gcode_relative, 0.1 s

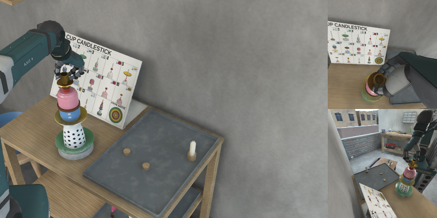R 200 467 354, -44 19 -88, 85 41 -34, 29, tips 14 25 124, 24 68 125, 7 70 125. Base. Camera 422 -650 1121, 8 76 -64, 100 -9 3

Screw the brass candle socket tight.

G91 G1 X-0.3 Y1.1 Z-0.2 A-3.7 B-2.7 C9.9 S36.3
